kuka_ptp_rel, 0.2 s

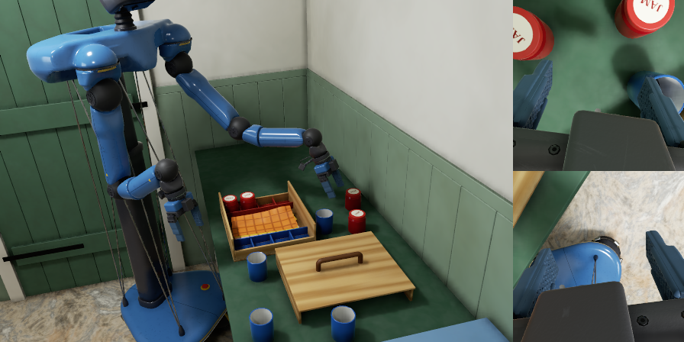R joints 11 -12 134 2 -108 -6, 383 -270 153, 26 -2 -97, -9 -100 0, 91. L joints -2 41 56 0 -71 0, 757 186 135, 42 -2 -91, -5 -100 0, 88. Torso joints 729. Base. Camera 1177 -1254 955, -42 80 -44, 90 43 -8

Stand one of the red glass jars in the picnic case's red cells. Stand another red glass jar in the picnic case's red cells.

R: PTP_REL {A1 0.11, A2 0.07, A3 -0.12, A4 0.05, A5 0.01, A6 -0.08}
L: PTP_REL {A1 -0.05, A2 0.11, A3 -0.23, A4 -0.05, A5 0.10, A6 0.05}
SET_base({forward 0.4, left -1.0, turn_left 0.12})
